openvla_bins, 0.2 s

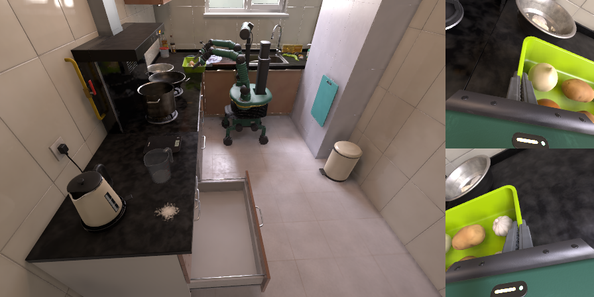R -330 -1063 2353, -77 58 28, -6 -50 86, 3. L -310 -851 2099, -77 45 45, -6 -76 65, 3. Base. Camera 1607, 1 -77 -64

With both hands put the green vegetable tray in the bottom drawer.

128 128 128 128 128 128 1 128 128 128 128 128 128 1 119 141 128
